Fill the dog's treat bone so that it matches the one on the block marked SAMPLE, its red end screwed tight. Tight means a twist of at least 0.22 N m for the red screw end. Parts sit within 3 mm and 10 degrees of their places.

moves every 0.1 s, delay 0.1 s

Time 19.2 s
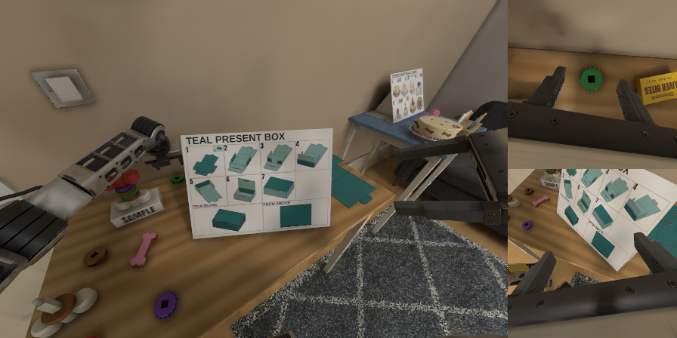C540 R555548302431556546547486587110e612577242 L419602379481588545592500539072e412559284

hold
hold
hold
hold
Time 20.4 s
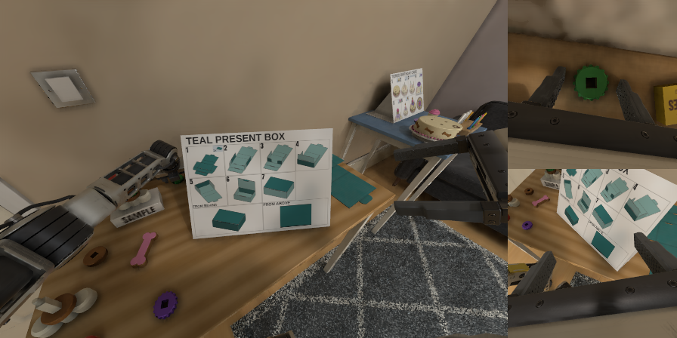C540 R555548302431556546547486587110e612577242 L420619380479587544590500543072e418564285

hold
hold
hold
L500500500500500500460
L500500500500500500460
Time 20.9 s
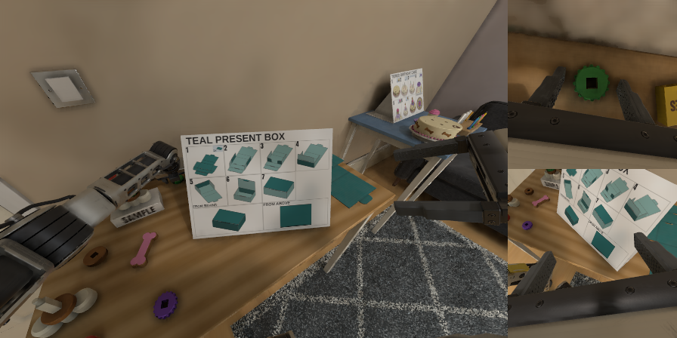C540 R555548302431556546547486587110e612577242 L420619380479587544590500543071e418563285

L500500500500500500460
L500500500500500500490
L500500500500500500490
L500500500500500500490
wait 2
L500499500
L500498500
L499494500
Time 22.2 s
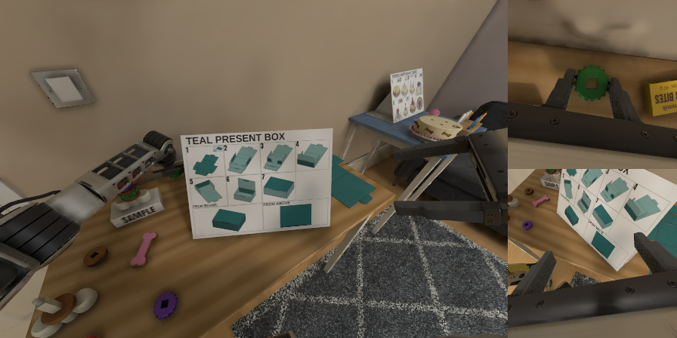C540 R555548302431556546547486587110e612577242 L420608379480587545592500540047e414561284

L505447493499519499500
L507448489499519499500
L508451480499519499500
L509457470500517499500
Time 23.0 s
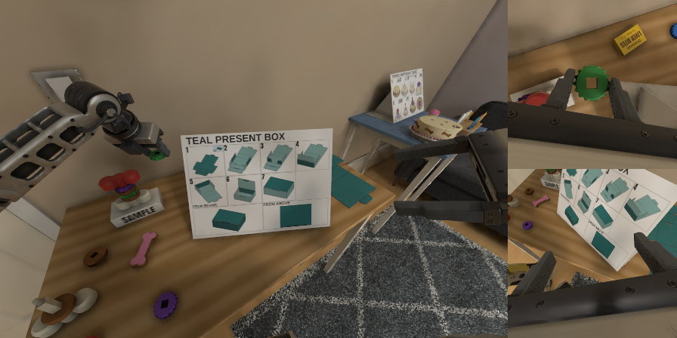C540 R555548302431556546547486587110e612577242 L425574357502586550600499497047e392553273

L507513444500504500500
L507520447499506500500
L507529453498509500500
L506532462498511500500
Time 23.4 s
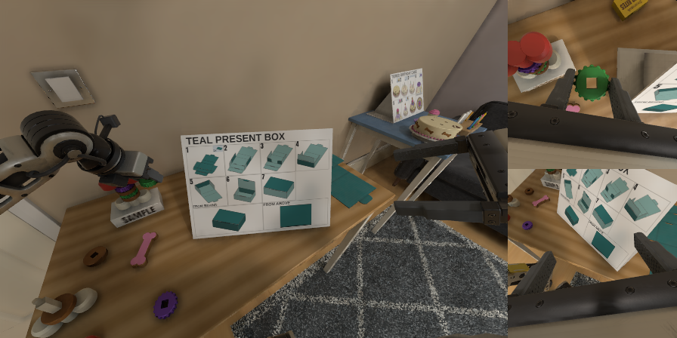C540 R555548302431556546547486587110e612577242 L429580334505586551600500490047e381556257

L504522478498508500500
L501508492
hold
hold
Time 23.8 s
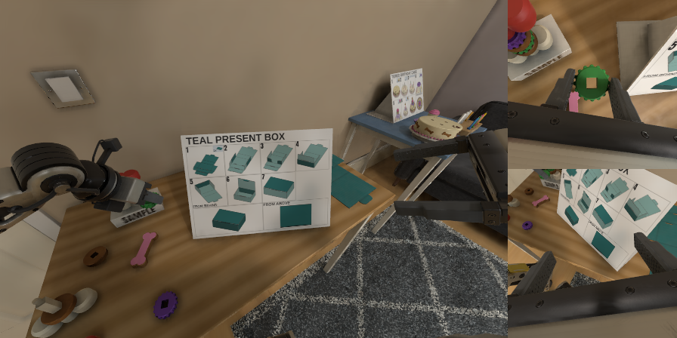C540 R555548302431556546547486587110e612577242 L430587326509587548598500481047e378558247

hold
B498500507
B495500520
B491500535
L499500499 B487499548
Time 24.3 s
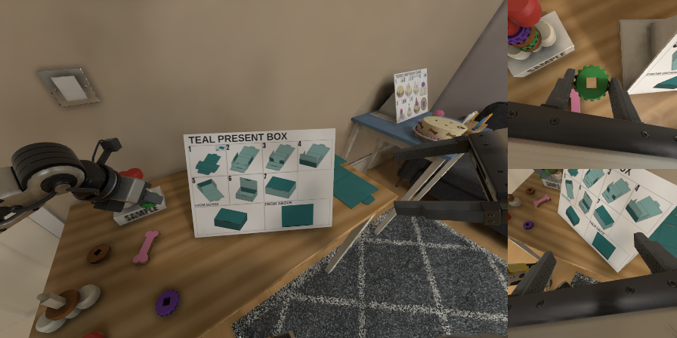C540 R555548302431556546547486587110e612577242 L430588326509587548598500481047e377558247

R499500500 B484499558
B482499567
B481499573
L499500499 B480499575
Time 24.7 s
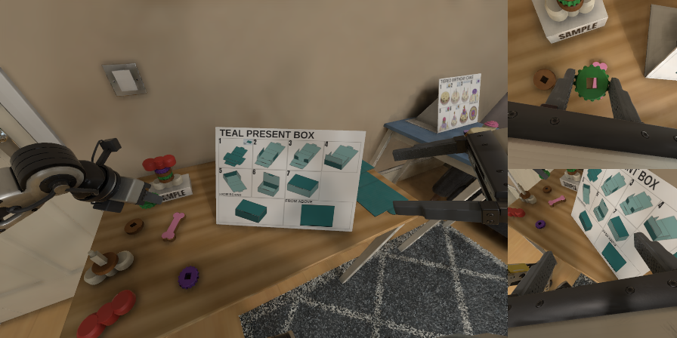C540 R555548302431556546547486587110e612577242 L429588326509587548598500481047e377558247

B480499574
B481499571
B483499565
B485499556
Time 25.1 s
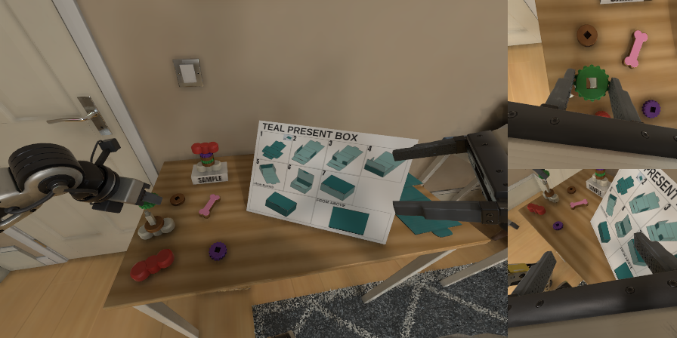C540 R555548302431556546547486587110e612577242 L429587325509587549598500481047e377558247

L501500501 B488499545
B492499532
L501500501 B496500517
R501500500 L501500501
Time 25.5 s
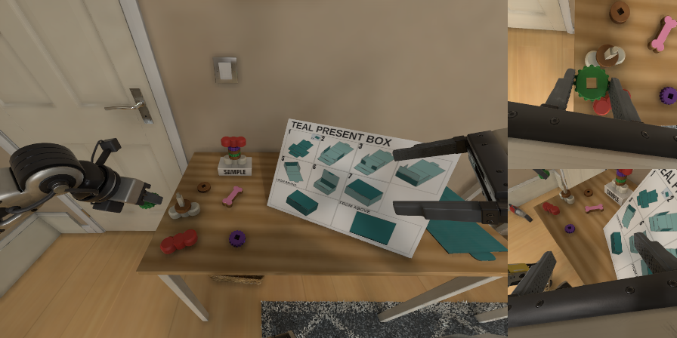C540 R555548302431556546547486587110e612577242 L429587326509587549598500481047e377558247

hold
hold
hold
hold
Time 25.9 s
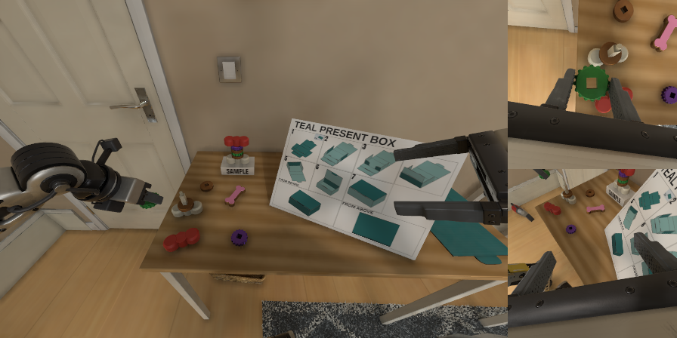C540 R555548302431556546547486587110e612577242 L430587326509587548598500481047e378558247

L510503512500496500500
L520505524500493500500
L525506529500492500500
L523507528500492500500
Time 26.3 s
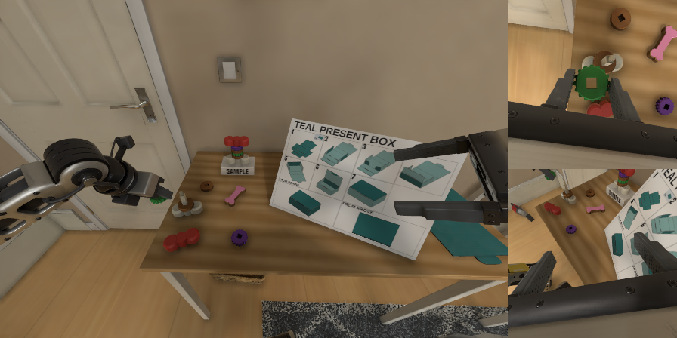C540 R555548302431556546547486587110e612577242 L435589332506587549599500488047e382561254

L518510523501493500500
L514512517501495500500
L507508509501497500500
L503503502
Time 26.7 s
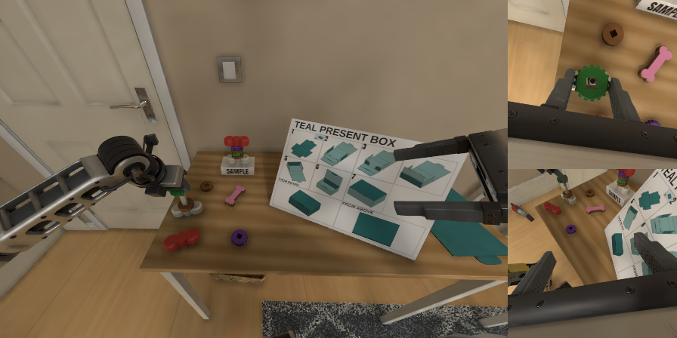C540 R555548302431556546547486587110e612577242 L442593341502587549600500497047e391564265

hold
hold
hold
L499504500
L499509501
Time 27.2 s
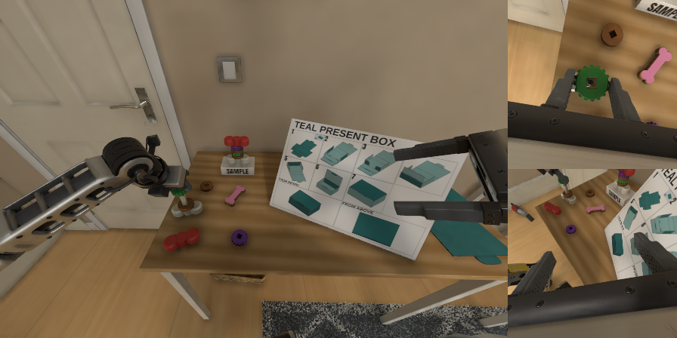C540 R555548302431556546547486587110e612577242 L442593341501587550600500497047e392565265

L499513501
L500514500
L500519499
L500524500
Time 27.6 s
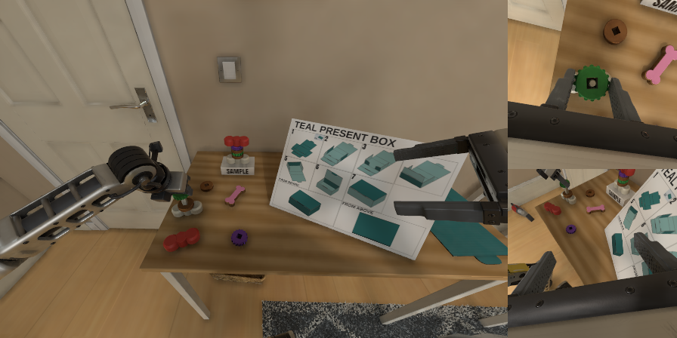C540 R555548302431556546547486587110e612577242 L442599341501587550600500497047e392567264

L500523500
L500518500
L500510500
L500504500
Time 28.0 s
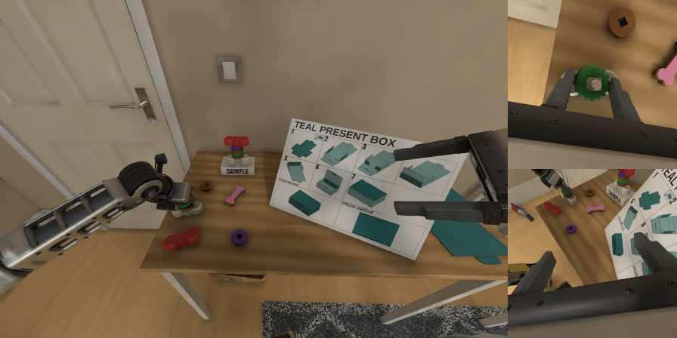C540 R555548302431556546547486587110e612577242 L442608341501587550600500497047e392570262

hold
hold
L500500500499500500527
hold
L500500500500500500500
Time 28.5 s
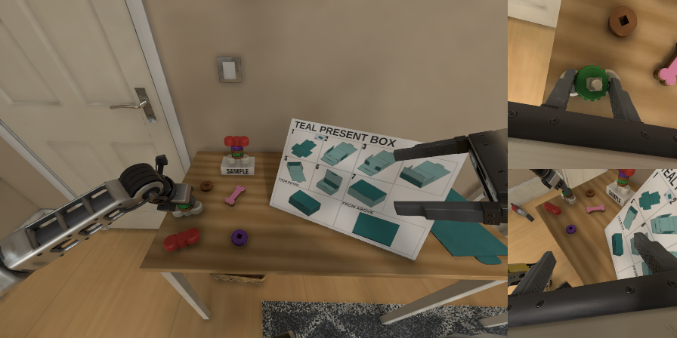C540 R555548302431556546547486587110e612577242 L442608341501587549600500497055e393570262

hold
hold
hold
L500497498
L500485488
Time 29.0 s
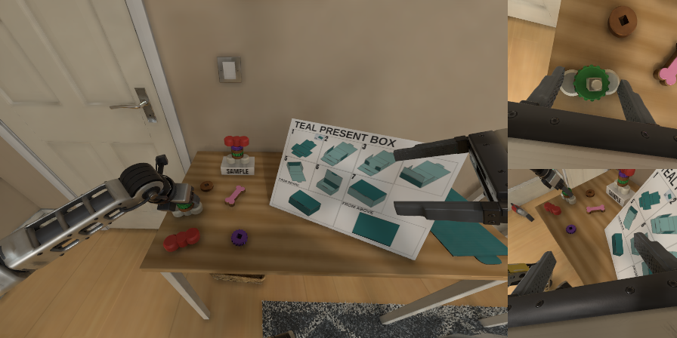C540 R555548302431556546547486587110e612577242 L442608341501587549600500497074e393570262

L499473482501498500500
L497473495502491501500
L496481514503485502500
L497489529504481502500
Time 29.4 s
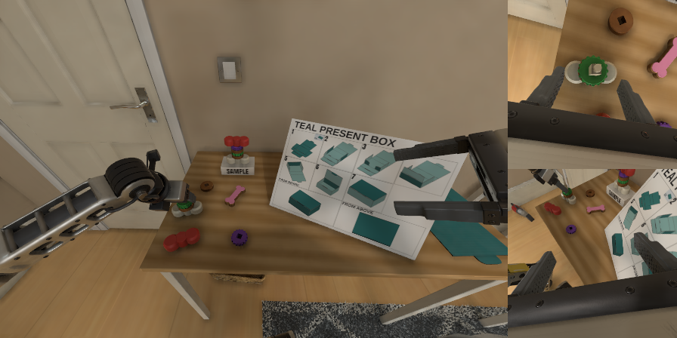C540 R555548302431556546547486587110e612577242 L442600337498586551600500503074e391568262

L496495535504480502500
L497499536504480502500
L499502535504481502500e526493526
L503506533505481502500e526487527
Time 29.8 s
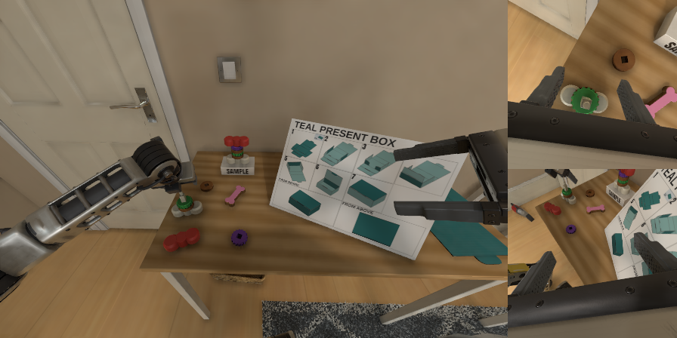C540 R555548302431556546547486587110e612577242 L440597351481583552595502531074e401568272

L506509532505480502500e529483528
L512511528505480502500e535483528
L517511525505481502500e540483526
L520510520504483501500e542485522
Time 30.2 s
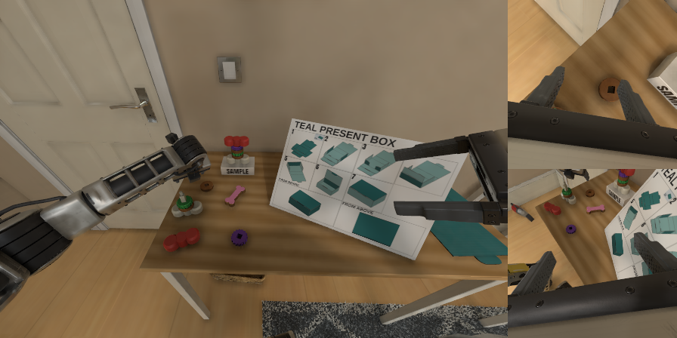C540 R555548302431556546547486587110e612577242 L443601364464579549582502557074e413562284

L519507515504485501500e540489516
L512504508503491501500e526494509
hold
L500500500
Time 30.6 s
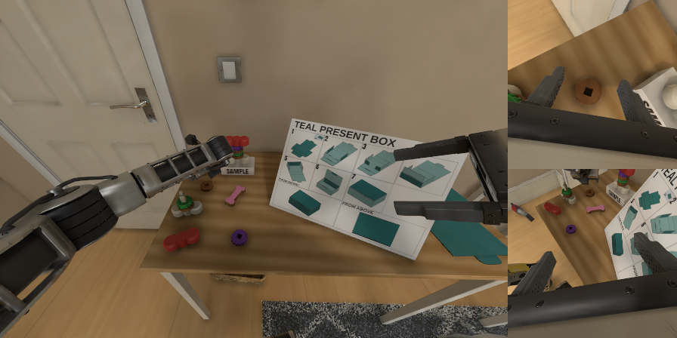C540 R555548302431556546547486587110e612577242 L450604370453576544569500573074e429557291

hold
hold
hold
L502515499e503501500
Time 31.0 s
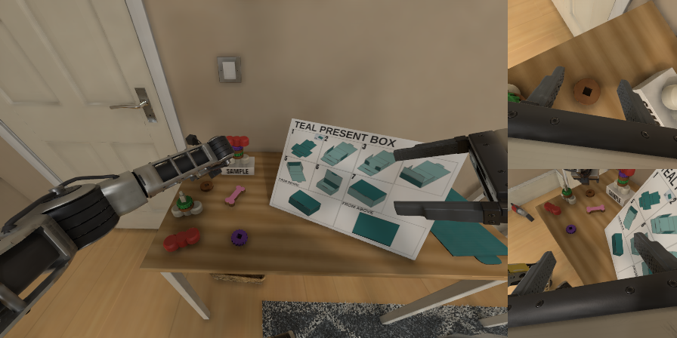C540 R555548302431556546547486587110e612577242 L450604370453576545569500573074e429557291

L503530498500499500500e507501501
L503532498e509501502
L502525498e508502502
L502518499e506501501
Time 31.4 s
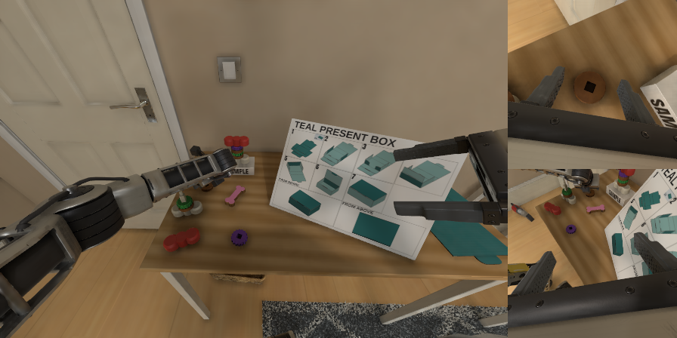C540 R555548302431556546547486587110e612577242 L451614370452576544568500574074e431557291

L501513499e505502501
L500507500e503501501
hold
hold
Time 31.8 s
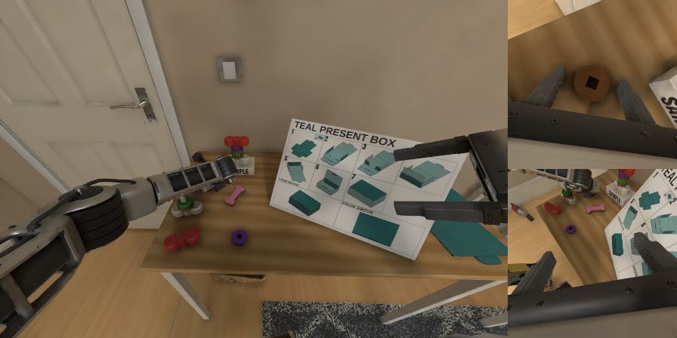C540 R555548302431556546547486587110e612577242 L451619370452576544568500574074e433558291

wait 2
L500499500500500500460
L500500500500500500460
L500500500500500500460
L500500500499500500490
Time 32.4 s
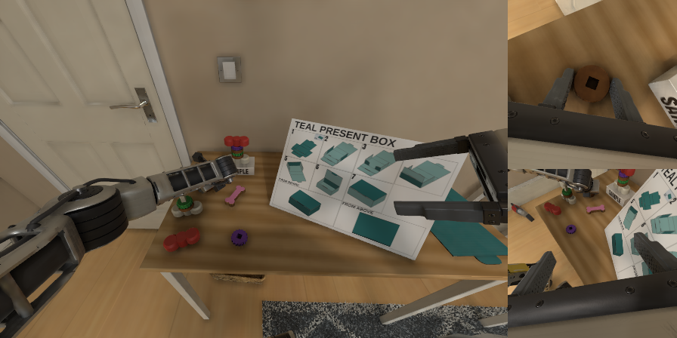C540 R555548302431556546547486587110e612577242 L451619370452576544568500573047e433558291

L500500500499500500490
L500500500500500500490
hold
hold
hold
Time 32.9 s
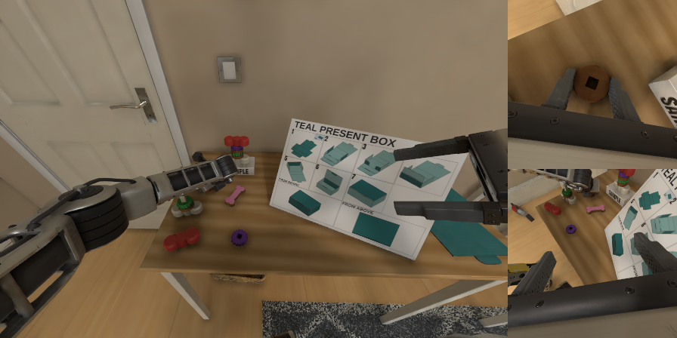C540 R555548302431556546547486587110e612577242 L451619370452576544568500573047e433558291

L500499500
L500495500
L500481500
L499466498
L494459489500505500500
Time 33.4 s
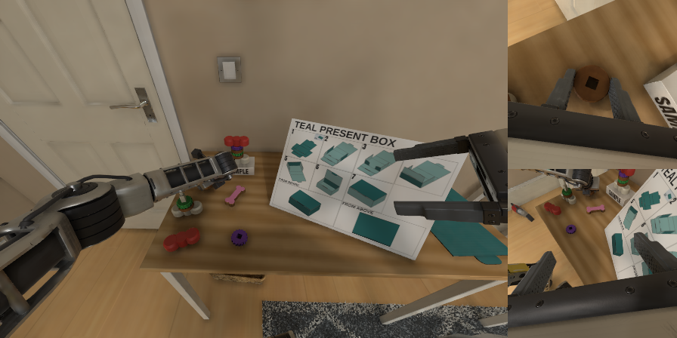C540 R555548302431556546547486587110e612577242 L451613369452576544568500573047e432556292

L489459478500512500500
L486462468500516500500
L486465461499518500500
L486471455499519500500
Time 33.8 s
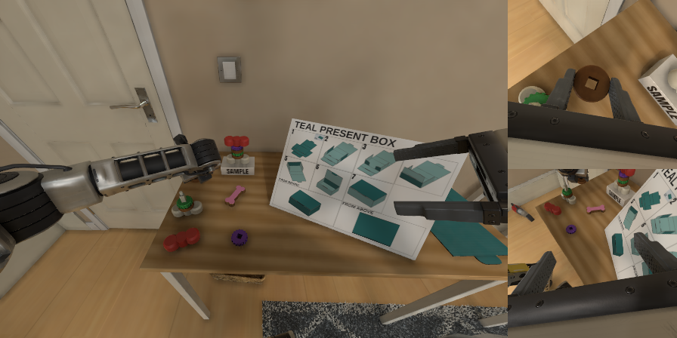C540 R555548302431556546547486587110e612577242 L447597359461576552580500560047e414548289

L486479453499518500500
L489495464499514500500
L494509479499508500500
L498512491499504500500
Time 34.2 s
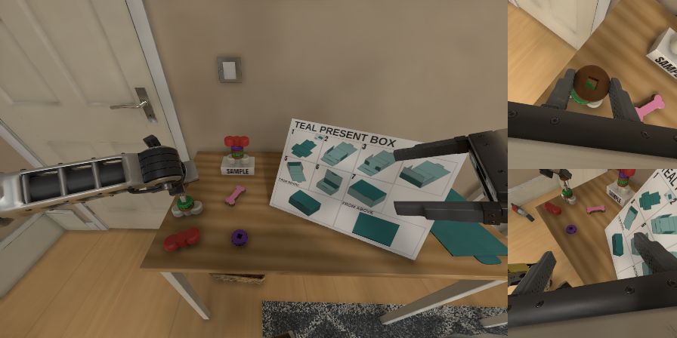C540 R555548302431556546547486587110e612577242 L442590343474576559592500540047e394543277

hold
hold
hold
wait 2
L500503500
